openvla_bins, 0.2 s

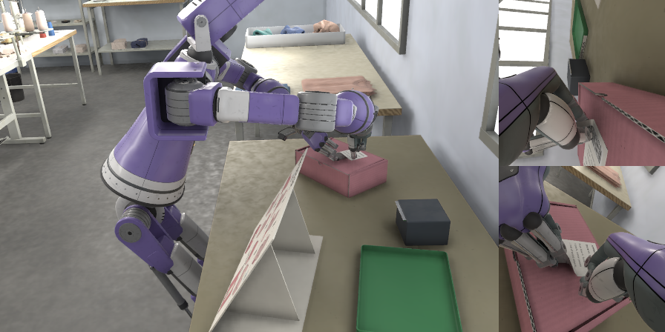R 329 -21 1603, 2 90 43, 21 -42 88, 0, tips 14 58 114, 21 42 64, 5 40 64, -10 38 59. L 281 -28 1632, 80 55 22, -3 -32 95, 0, tips 14 -32 124, 18 -45 124, 7 -44 64, -10 -42 58. Base. Camera 1579, -5 -90 -43

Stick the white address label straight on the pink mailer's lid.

134 131 127 124 135 137 0 128 128 128 128 128 128 128 128 128 128 128 128 128 128 128 128 128 128 0 127 128 127 128 128 128 128 127 127 128 127 127 128 128 128
